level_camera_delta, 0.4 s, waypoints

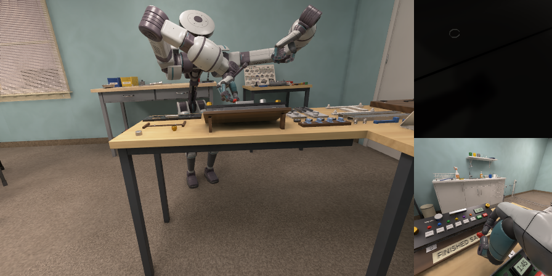R 117 125 904, 26 81 -52, -74 -18 -65, 0, tips 24 44 133, 27 69 135, 9 56 78. L 451 -51 1184, -1 100 2, 95 1 -30, 11, tips 24 -36 133, 26 -81 135, 9 -54 93. Base. Camera 969, -2 31 95, 100 5 0

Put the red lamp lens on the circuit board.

R502490503477508477500t501503499i501497499m500500500 L427499439500518502500t500500500i500500500m500500499 B500500500
